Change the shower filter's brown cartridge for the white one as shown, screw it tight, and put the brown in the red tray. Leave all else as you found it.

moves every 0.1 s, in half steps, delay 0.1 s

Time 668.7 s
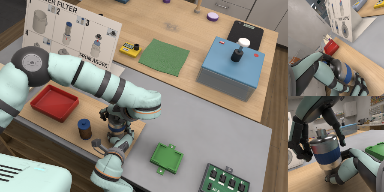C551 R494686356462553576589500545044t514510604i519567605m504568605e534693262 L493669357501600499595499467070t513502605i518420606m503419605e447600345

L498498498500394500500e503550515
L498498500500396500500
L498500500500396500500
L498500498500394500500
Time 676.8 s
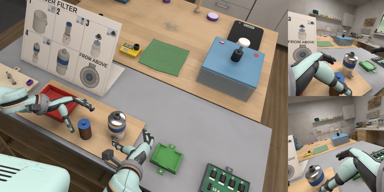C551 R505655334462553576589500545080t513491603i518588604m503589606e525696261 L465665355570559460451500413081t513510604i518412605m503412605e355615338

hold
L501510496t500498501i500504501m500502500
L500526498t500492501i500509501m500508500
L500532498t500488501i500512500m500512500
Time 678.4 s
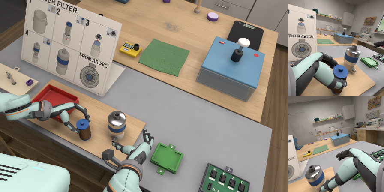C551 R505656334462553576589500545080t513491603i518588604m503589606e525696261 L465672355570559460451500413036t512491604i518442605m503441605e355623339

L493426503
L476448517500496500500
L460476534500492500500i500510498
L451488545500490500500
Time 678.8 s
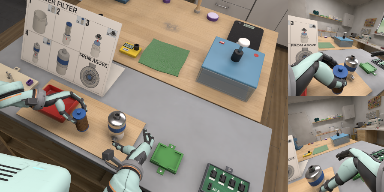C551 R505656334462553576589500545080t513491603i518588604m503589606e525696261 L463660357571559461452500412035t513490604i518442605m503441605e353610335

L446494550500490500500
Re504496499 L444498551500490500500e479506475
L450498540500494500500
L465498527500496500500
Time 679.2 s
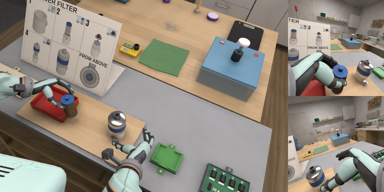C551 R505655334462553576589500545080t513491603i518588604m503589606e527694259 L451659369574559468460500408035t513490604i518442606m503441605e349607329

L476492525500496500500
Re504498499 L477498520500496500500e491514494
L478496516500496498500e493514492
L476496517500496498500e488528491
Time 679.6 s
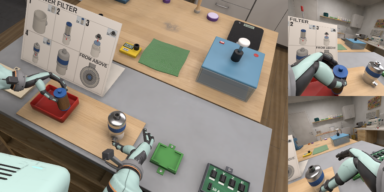C551 R505656334462553576589500545080t513491603i518588604m503589606e526696261 L444659376574559470463499407035t513490604i518442606m503441605e347608326

L465506527502494498500e482544490
L445520543502490498500e476558487
L451538536500490498500e479566491
L481552512e489572502
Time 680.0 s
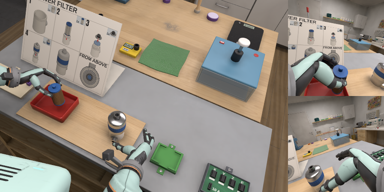C551 R505655334462553576589500545080t513491603i518588604m503589606e526696261 L437662383576559474467500405035t513490604i518442606m503441605e344616324

L498548500e495558503
L503534497e499538506
L503516497e500522500
L501502496e500510500
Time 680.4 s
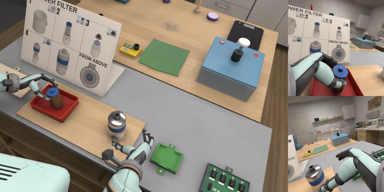C551 R505656334462553576589500545080t513491603i518588604m503589606e526696261 L434672385577558475469500405035t513490604i518442606m503441605e342628324

Le502502502
hold
L500496498500500502500t500486499
L500496498500498502500t500493500i499505499m500502500
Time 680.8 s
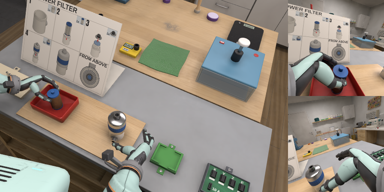C551 R505656334462553576589500545080t513491603i518588604m503589606e526696261 L434673385577559475469500405035t513490604i518442606m503441605e342628324

L501496496500494500500t500500499i500499500m500499500e498498498
L499496494500494500500t500501500e497502497
Lt500501500i500498500m500498500
L498484498t500502500i500498500m500498500
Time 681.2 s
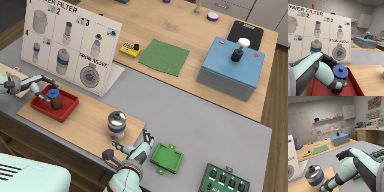C551 R505656334462553576589500545080t513491603i518588604m503589606e526696261 L434673385577559477472499404038t513491604i518440606m503440605e342627324

L498470502t500503500i500497500m500496500e497500495
Re504500499 L493452503t500507500i500487500m500488500e494500490
L489436504t500511500i500483500m500484500e494492489
L485428505t500514499i500481499m500481500
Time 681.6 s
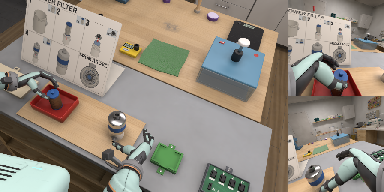C551 R505656334462553576589500545080t513491603i518588604m503589606e526696261 L433667386577559477472499404047t512495604i518435606m503435605e341626322

L482422506t500512499i500485499m500484500
L487430505
L489448504t500501500i499496500
L494468501i499499500
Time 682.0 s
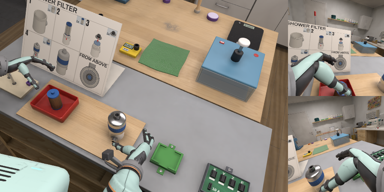C551 R505656334462553576589500545080t513491603i518588604m503589606e526696261 L430652388577559477473499404081t512510603i518414605m503414606e340622320

hold
L501494496
hold
hold
hold
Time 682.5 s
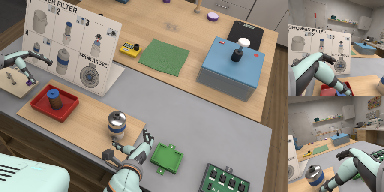C551 R505656334462553576589500545080t513491603i518588604m503589606e526696261 L429648388577559477472499404081t512509604i517413605m503413606e340621320

hold
L499496496
hold
hold
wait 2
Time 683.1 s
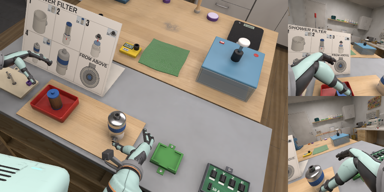C551 R505656334462553576589500545080t513491603i518588604m503589606e526696261 L428648388577559477472499404081t512509604i517413605m503413606e340621319

hold
hold
hold
hold
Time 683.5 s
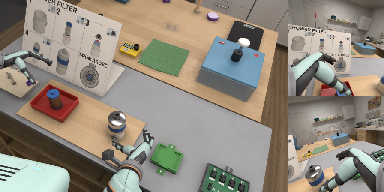C551 R505656334462553576589500545080t513491603i518588604m503589606e526696261 L428648388577559477472499404081t512509604i517413605m503413606e340621319

hold
hold
hold
hold
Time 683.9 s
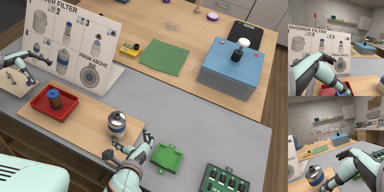C551 R505656334462553576589500545080t513491603i518588604m503589606e526696261 L428648388577559477472499404081t512509604i517413605m503413606e340621319

done
